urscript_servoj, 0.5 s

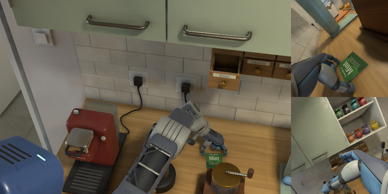R joints 26 -5 4 116 89 88 -32, 557 -48 647, -21 97 -14, 97 23 12, 81, tips 13 -10 103, 18 89 104, 3 90 105, -11 90 102. L joints 30 84 -16 47 65 60 -104, 777 410 11, -8 -11 -99, -82 58 0, 47, tips 13 2 104, 13 -80 104, 5 -37 63, -9 -34 56. Torso joints 729. Camera 131 -263 1210, 34 63 -70, 86 -51 -5
servoj([0.4606, -0.0834, 0.0683, 2.0275, 1.5510, 1.5295, -0.5598]) # right
rq_move(0) # right
set_thumb([0.013, -0.010, 0.103]) # right
set_index([0.018, 0.089, 0.104]) # right
set_middle([0.003, 0.090, 0.105]) # right
set_ring([-0.011, 0.090, 0.102]) # right
servoj([0.5156, 1.4659, -0.2763, 0.8253, 1.1411, 1.0475, -1.8076]) # left
rq_move(105) # left
set_thumb([0.013, 0.002, 0.104]) # left
set_index([0.013, -0.080, 0.104]) # left
set_middle([0.005, -0.037, 0.063]) # left
set_ring([-0.009, -0.034, 0.056]) # left
set_torso([0.729])

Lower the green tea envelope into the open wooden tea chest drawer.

servoj([0.5164, 1.4794, -0.2733, 0.8134, 1.1421, 1.0437, -1.8072]) # left
rq_move(146) # left
set_thumb([0.013, -0.008, 0.093]) # left
set_index([0.013, -0.070, 0.092]) # left
